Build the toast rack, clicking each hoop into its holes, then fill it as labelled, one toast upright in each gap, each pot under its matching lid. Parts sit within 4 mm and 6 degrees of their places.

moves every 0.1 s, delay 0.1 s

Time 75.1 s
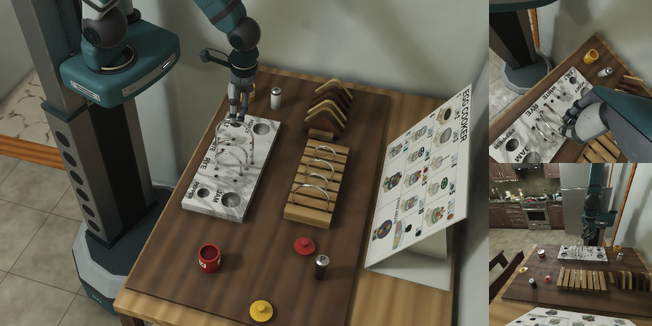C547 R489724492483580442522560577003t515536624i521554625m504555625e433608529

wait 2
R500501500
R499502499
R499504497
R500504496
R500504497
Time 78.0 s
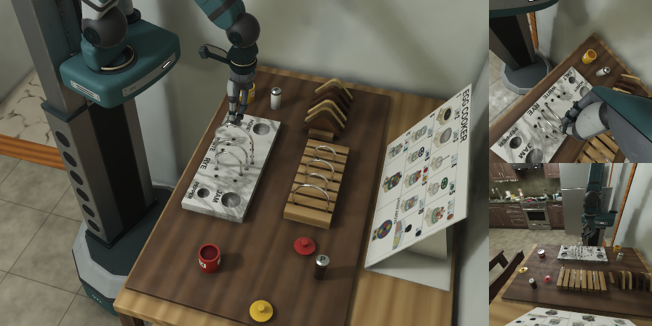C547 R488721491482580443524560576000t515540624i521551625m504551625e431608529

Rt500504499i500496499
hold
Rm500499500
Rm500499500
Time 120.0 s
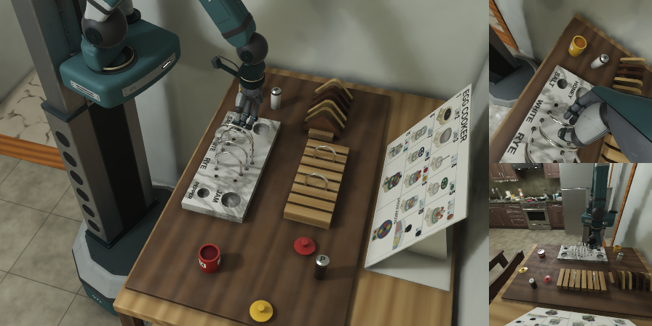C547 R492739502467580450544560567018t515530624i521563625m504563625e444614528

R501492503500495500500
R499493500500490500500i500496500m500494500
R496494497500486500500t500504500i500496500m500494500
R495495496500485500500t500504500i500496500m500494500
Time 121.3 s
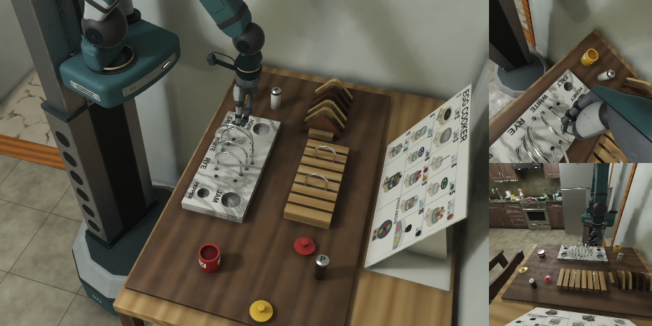C547 R491734502482580442524560576000t515542624i522552625m504550625e440611530

hold
R500501500
R500503500
R500505500
R500507500
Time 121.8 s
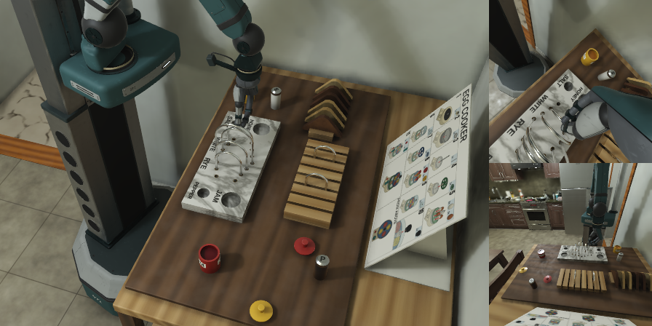C547 R491735502482580443524560576000t515542624i521552625m504549625e440611529

R500508500
R500510499
R500512498
R500514497
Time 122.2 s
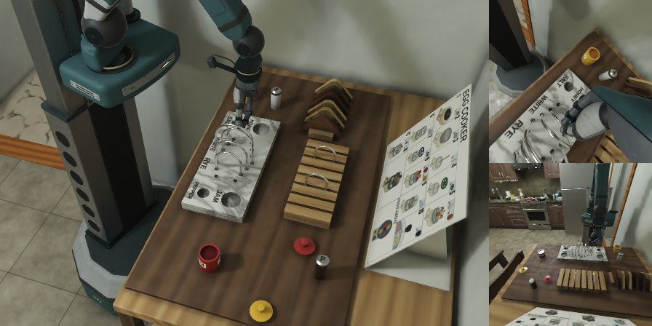C547 R492737503482580442525560576000t514539625i521546622m504546623e441612529

R499514496t501506498i501505503
R499514495t502509497i501506503m500502502
Rt502511497i501506503
R499512494
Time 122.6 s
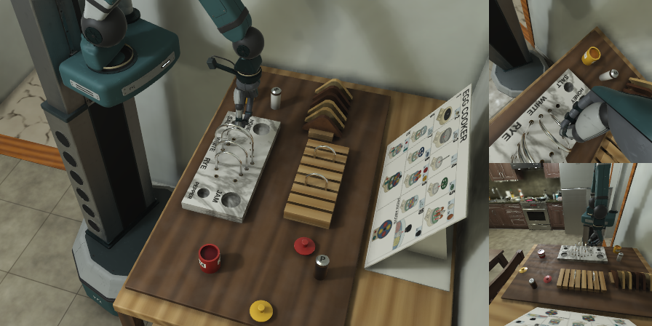C547 R492738503483580442525560576000t513535625i520541620m505542621e443612529

Rt502513497i500507504
hold
R499511494
R499509493
R500506493
R500500493
R503494493
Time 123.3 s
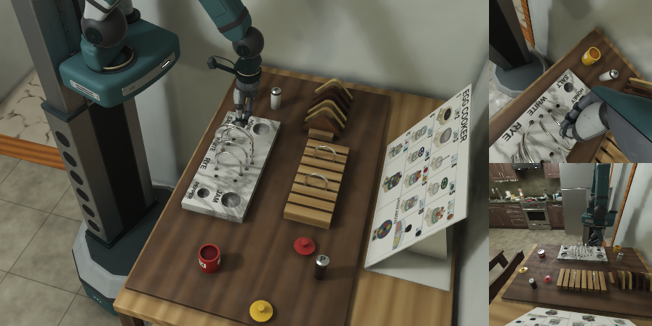C547 R492737503482580442525560576000t513536625i520543621m505543622e442612529

R511491493t502507498i501508503m500506503
R520490494t502498499i501512502m500512502
R531493494t501491499i501513501m500515501
R541498492t500490500i500511500
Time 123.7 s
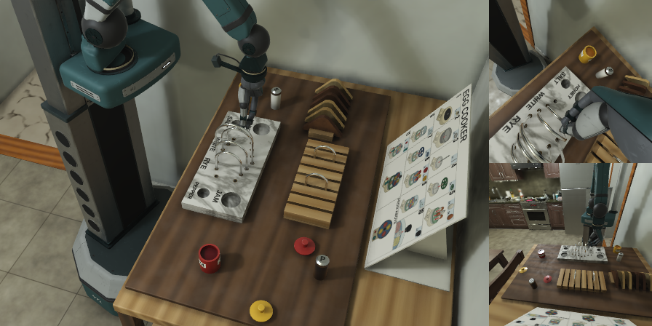C547 R497734501482580443525560576000t515539624i521554625m504553625e445614528

R547501491i500507500m500508500
R551502490500500500500
R551502490
R551503490
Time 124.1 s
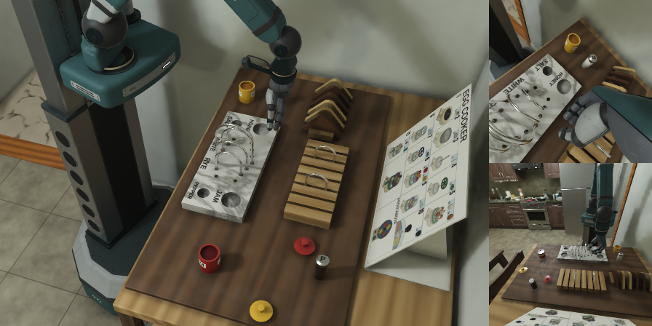C547 R515734497481580443524560576018t515531624i521563625m504563625e455620526

R551504490
R549506490
R544507491
R536507493
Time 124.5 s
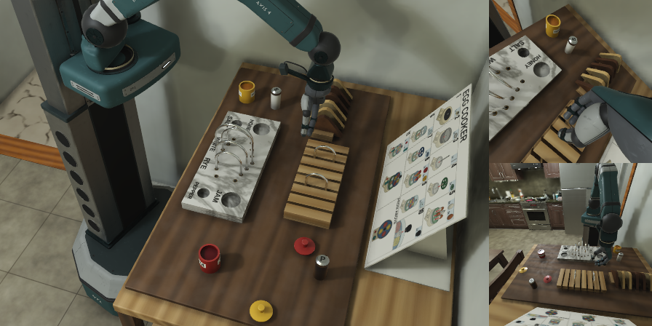C547 R539736493481580443524560576019t515530624i521564625m504564625e471638522

R525505495
R515503497
R507501499
hold
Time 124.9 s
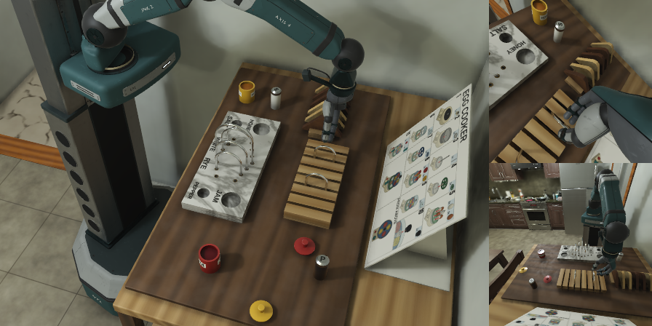C547 R549738491481580443524560576019t515530624i521564625m504564625e476645521

hold
hold
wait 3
R500503499
R500506499
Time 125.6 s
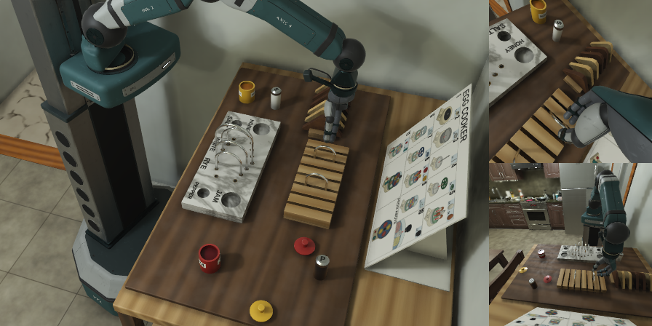C547 R549738491482580443524560576019t515530624i521564625m504564625e476645521

R499510498
R499513497
R499513497
R499510497t500505500i500496500m500495500
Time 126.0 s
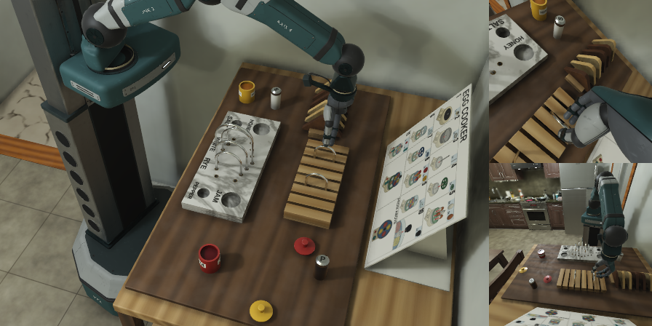C547 R549741490482580443524560576019t515530624i521564625m504564625e477647521

R499506497
R499504498t500505500i500496500m500495500
Rt500504500i500496500m500495500
Rt500504500i500496500m500495500
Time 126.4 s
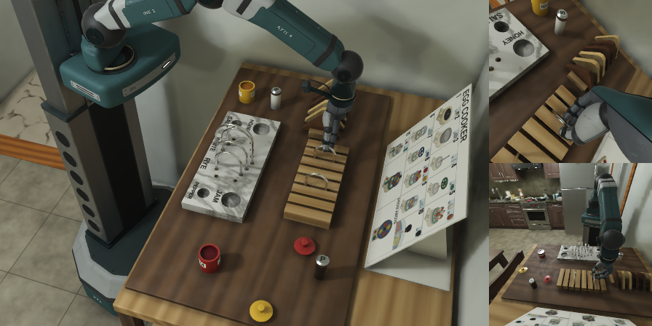C547 R548745489482580443524560576010t515535624i521560625m504559625e477648520

Rt500504500i500495500m500495500
Rt500504500i500495500m500494500
Rt500499500i500495500m500500499
R500497500t500502499i500499500m500498499
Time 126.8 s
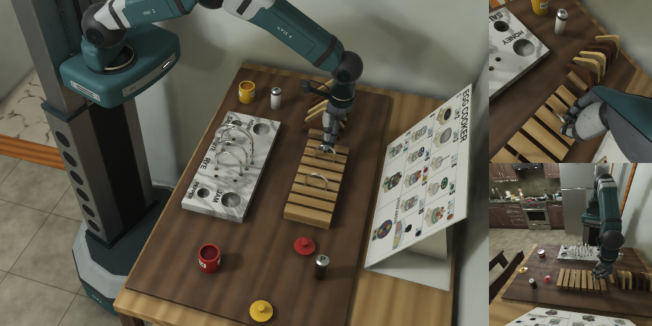C547 R548745489482580443524560576003t515537625i521555625m504555626e477648520

R500493500t501503499
R500486500t501504499
R498480500i500499499
R494475502
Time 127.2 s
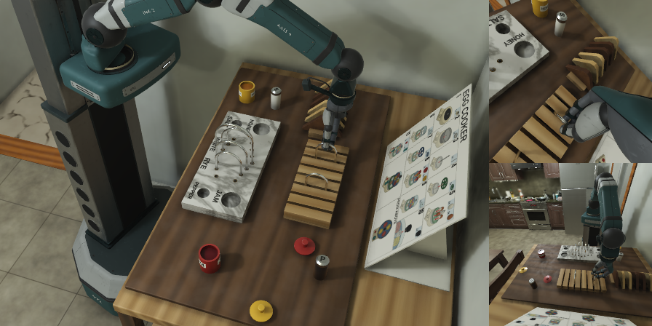C547 R548741489482580443524560576001t515538624i521554626m504554626e476646520

R488472505
R479468509500501501500t500502500
R470467512
R464470515500501500500t499501500
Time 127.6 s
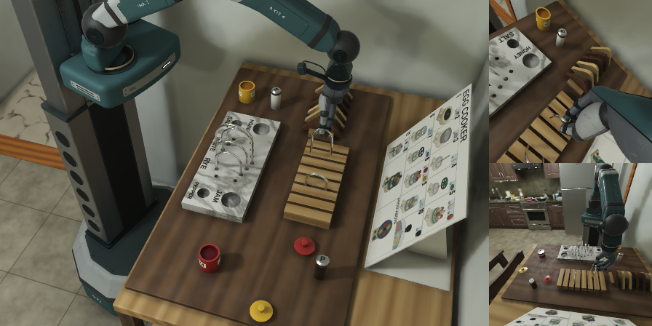C547 R543730491482580443525560576000t515539624i521553625m504553626e471637522

R459476517500502500500
R455485518
R453493519
R453502520500502501500
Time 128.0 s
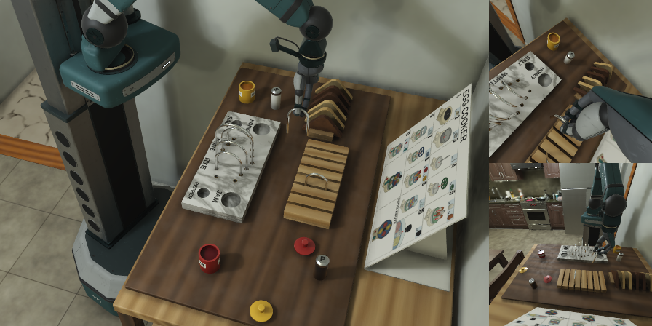C547 R524720499481580443526560575000t515540624i521553625m504553626e452618529

R454510519
R457519518
R460526516500501501500
R467529513500502501500
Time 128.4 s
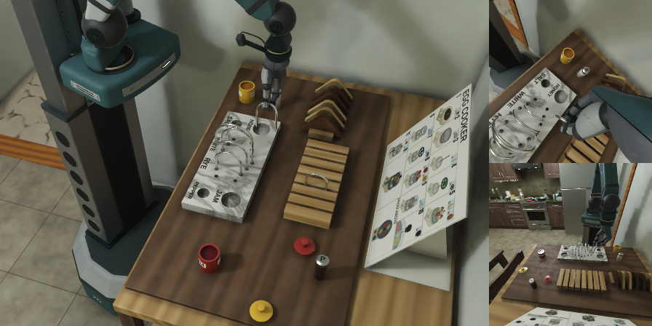C547 R507724506480580443527560575000t515540624i521553625m504553626e444613532

R475527510
R485522506
R492517503
R497511502
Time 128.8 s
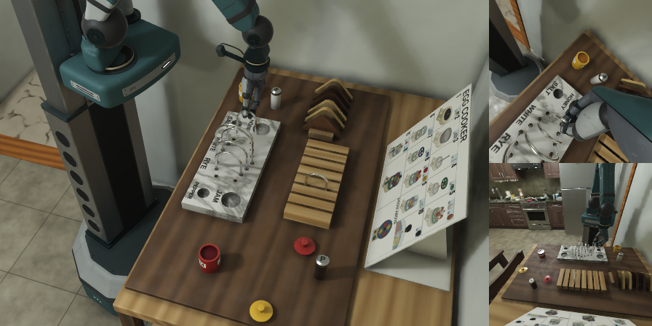C547 R495736511478580444528560575000t515540624i521553625m504553626e444612532

R500505501
R500502500
hold
hold
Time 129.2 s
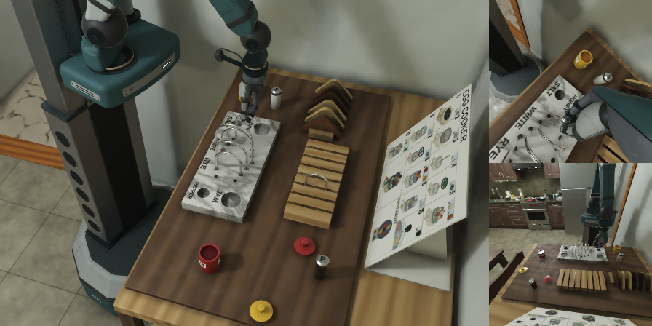C547 R495738511478580444528560575000t515540624i521553625m504553626e445613532

hold
hold
hold
hold
R499500500500501500500
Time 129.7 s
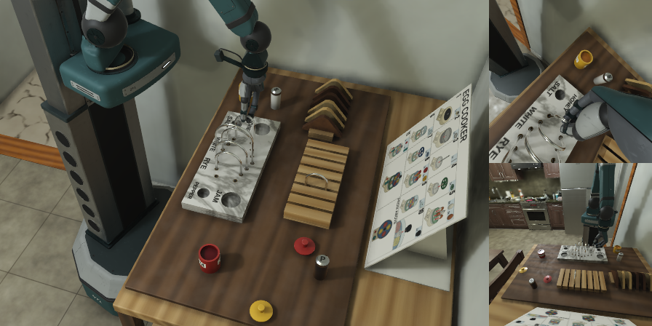C547 R495738511478580444528560575000t515540624i521553625m504553626e445613532

R498501500t501501499
R498501499500502500500
R497502499500502500500
R497502500500502500500t500501500m500498499
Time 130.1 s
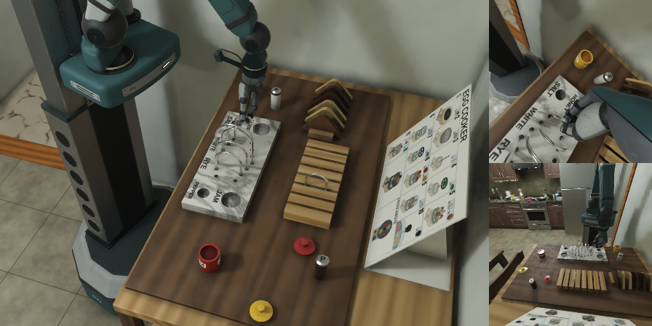C547 R494739511477580444529560574000t515540624i521553625m504553626e445613532

R498501500
hold
hold
hold
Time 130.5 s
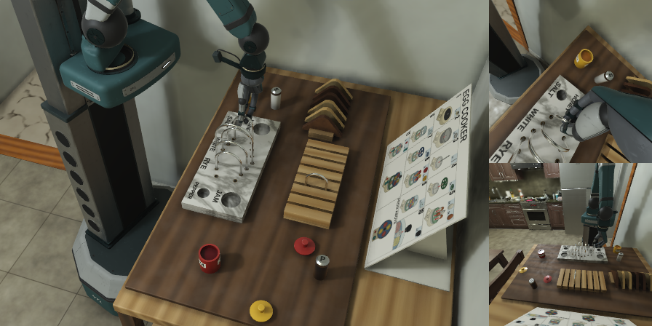C547 R493739511476580445531560574000t515540624i521553625m504552625e445613532

hold
hold
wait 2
R499500500500501500500
hold
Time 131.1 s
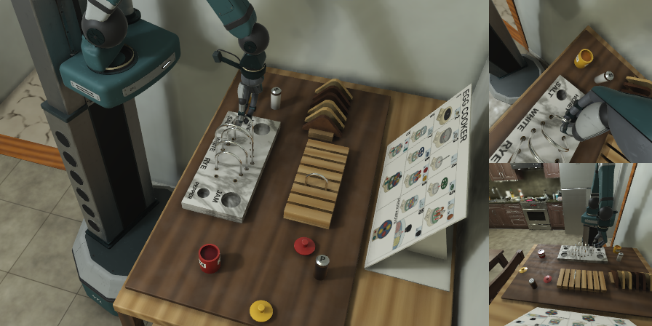C547 R493739511476580445531560574000t515540624i521553625m504552625e445613532

R498500500500502500500m500500501
hold
R499500499500502500500
R499500499m500499499
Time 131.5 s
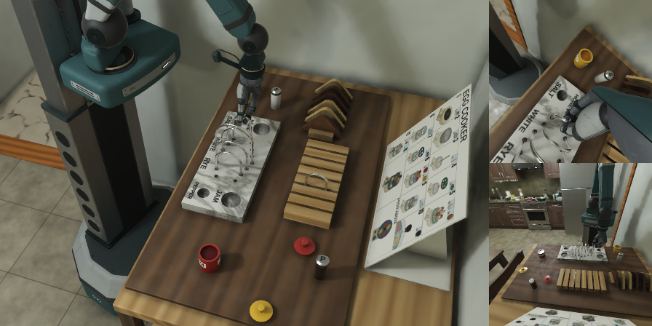C547 R493739511475580445532560573000t515540624i521553625m504553626e444613532

hold
hold
hold
hold
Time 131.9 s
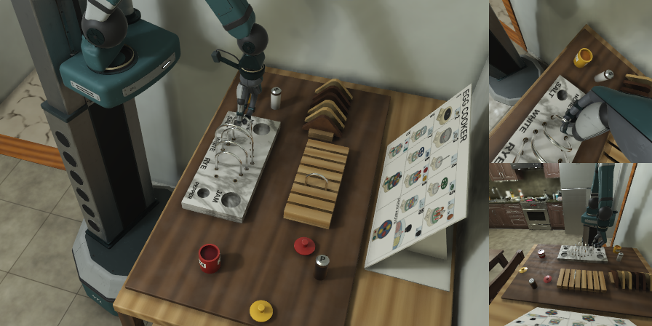C547 R492739511474580445533560573000t515540624i521553625m504552625e444613532

hold
hold
hold
R500501500
hold
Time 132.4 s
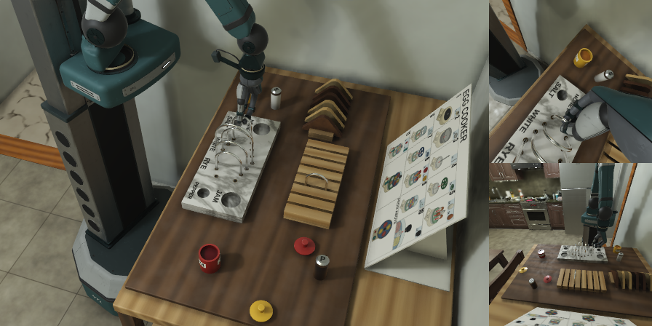C547 R493740511474580445533560573000t515540624i521553625m504552625e444613532

R500502500m500501500
R500503500
R499504500
R500504500m500499500
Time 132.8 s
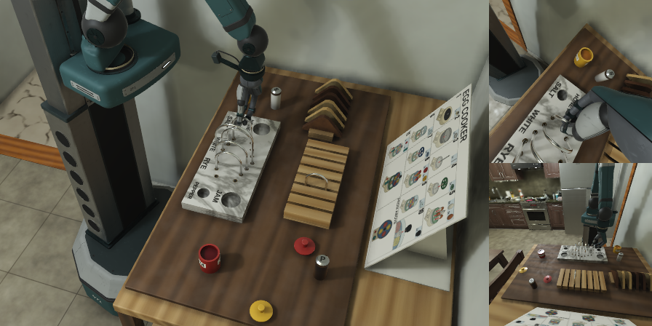C547 R492741511474580445533560573000t515540624i521553625m504553625e445613531

R500504500
R500504500
R500503500
R500502500
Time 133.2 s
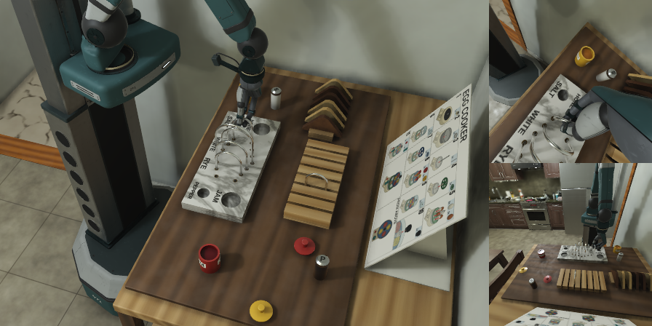C547 R492742511474580445533560573000t515540624i521553625m504552625e446614531

hold
hold
hold
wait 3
R500498500
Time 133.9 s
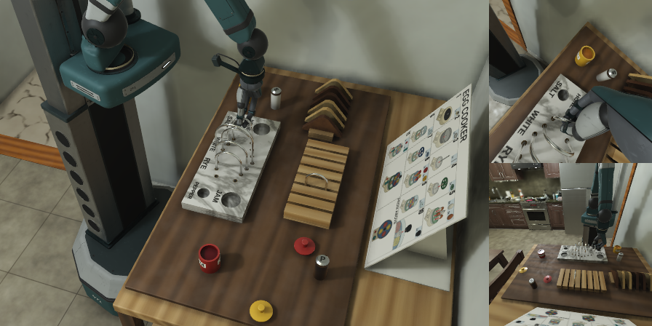C547 R492743511474580445533560573000t515540624i521553625m504552625e447614531

R500495500
R500493500
R500493500
R500493499
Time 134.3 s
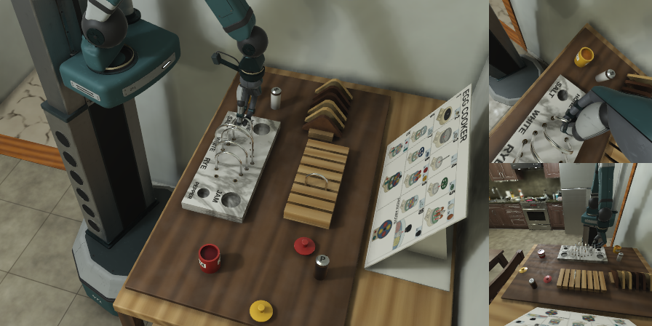C547 R492741511475580445533560573000t515540624i521553625m504552625e445613531

R500495500
R500497500
R500498500
hold
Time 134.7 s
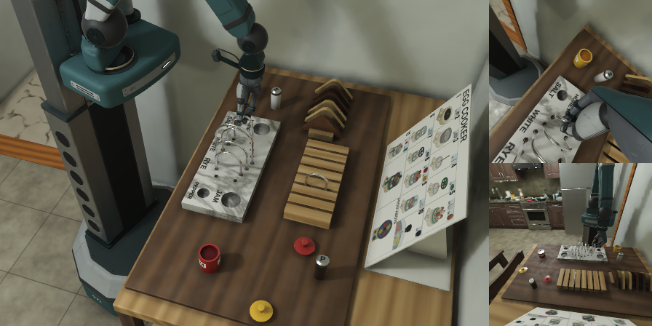C547 R492739511474580445533560573000t515540624i521553625m504552625e444613532

hold
hold
hold
hold
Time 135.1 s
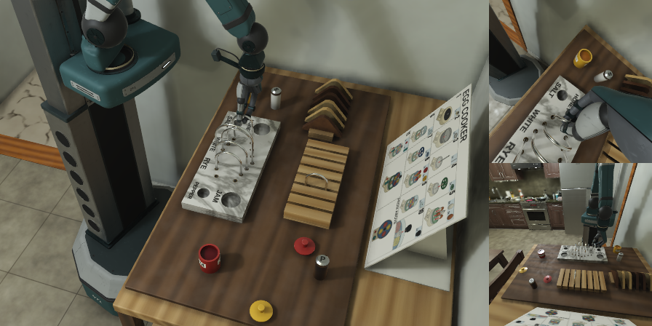C547 R492739511474580445533560573000t515540624i521553625m504552625e444613532

hold
hold
hold
R500500499500501500500
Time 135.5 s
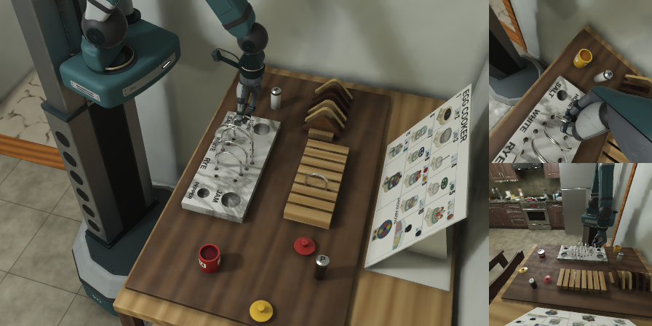C547 R492739511474580445533560573000t515540624i521553625m504552625e444613532

R500500498500502500500
R499500497500505500500
R499500496500507500500
R499500495500508500500
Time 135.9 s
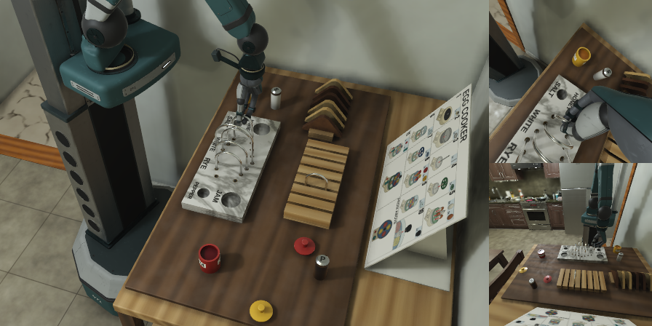C547 R492739509471580447538560570000t515540624i521553625m504552625e444613531

R499501496500507500500
R499501497500505501500
R499500498500503501500
R500500499500502500500
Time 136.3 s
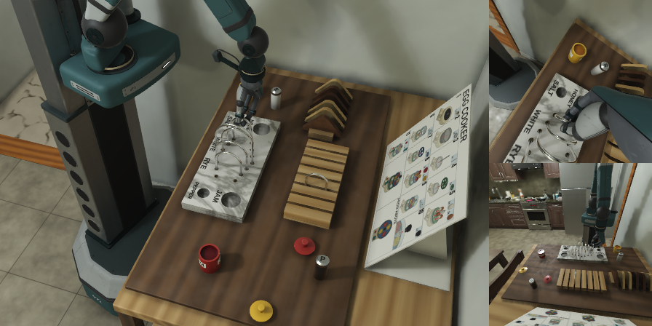C547 R492739508467580450542560567000t515540624i521553625m504552625e444613530

hold
hold
hold
hold
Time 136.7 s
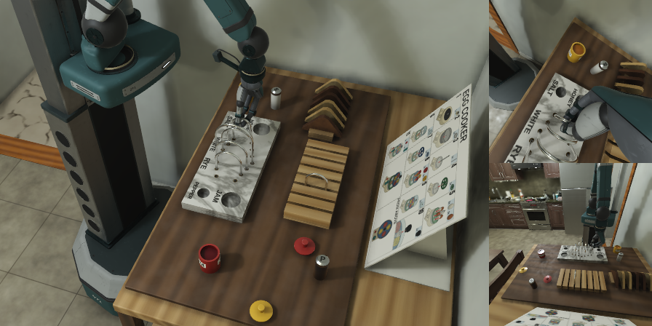C547 R492739508466580450543560567000t515540624i521553625m504552625e445613530

hold
hold
hold
hold
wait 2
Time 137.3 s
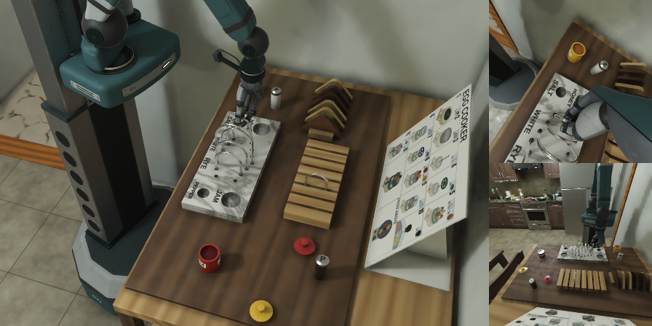C547 R492739508466580450543560567000t515540624i521553625m504552625e445613530

hold
R499501500
R499502500
R499504500
R500504500
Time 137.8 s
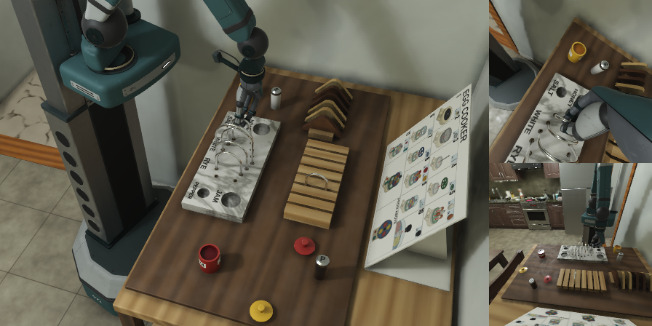C547 R491740508466580450543560567000t515540624i521553625m504552625e445613530

R500504500
R500504500
R500505500
R500504500
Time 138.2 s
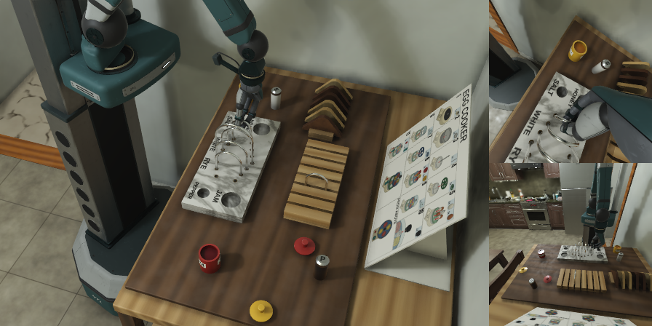C547 R491742508466580450543560567000t515540624i521553625m504552625e446614529

R500503500
hold
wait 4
R500499500
R500497500
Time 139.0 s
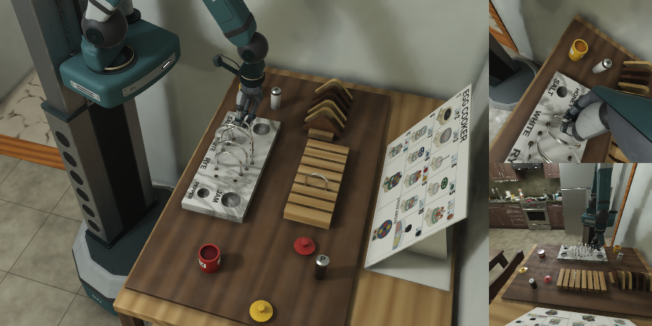C547 R491743508466580450543560567000t515540624i521553625m504552625e447615529

R500495500
R500494500
R500493500
R500493500
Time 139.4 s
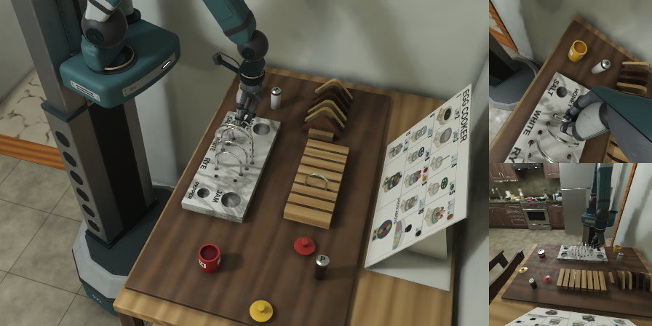C547 R492741508466580450543560567000t515540624i521553625m504552625e445614530

R500495500
R500497500
hold
hold
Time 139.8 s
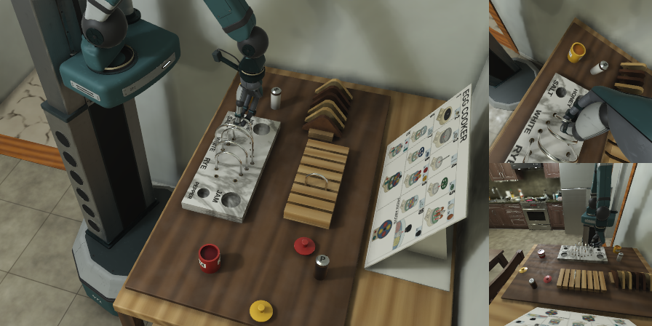C547 R492739508466580450543560567000t515540624i521553625m504552625e444613530

hold
hold
hold
hold
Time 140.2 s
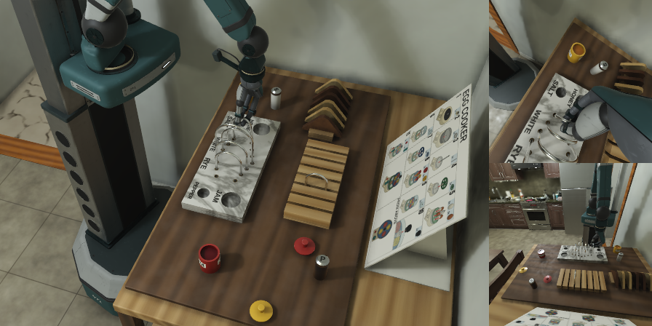C547 R492739508466580450543560567000t515540624i521553625m504552625e444613530

hold
hold
hold
hold
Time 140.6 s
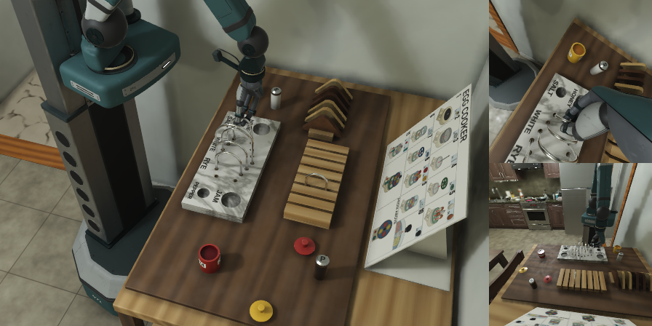C547 R492739508466580450543560567000t515540624i521553625m504552625e444613530

R500500499500501501500
R500500498501502502500
R500500498501502502500
R500500499500502502500
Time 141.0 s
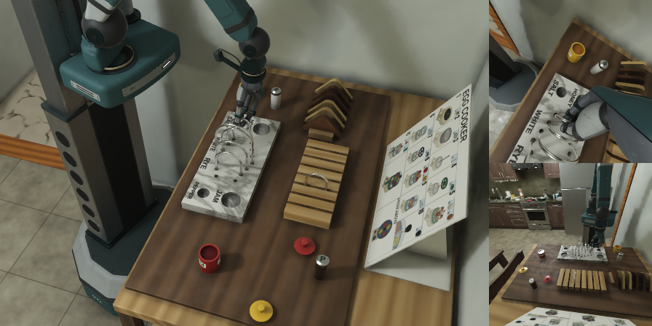C547 R491739508463579451543561566000t515540624i521553625m504552625e445614530

R500500499500502501500
hold
hold
hold
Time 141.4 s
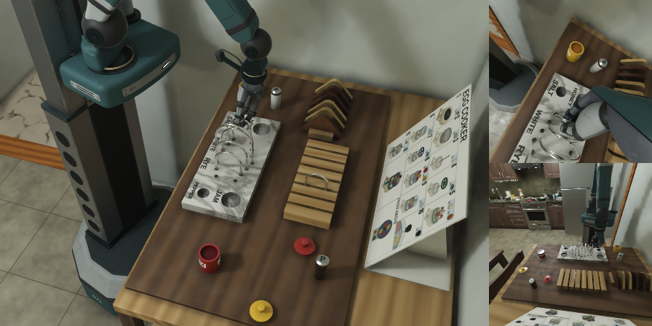C547 R491739507462579452544561566000t515540624i521553625m504552625e446614529

hold
hold
hold
hold
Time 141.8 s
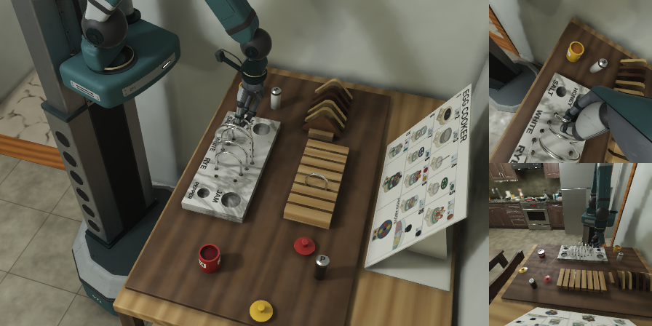C547 R491739508462579452544561566000t515540624i521553625m504552625e446614529

hold
hold
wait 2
R499501500
R499502500
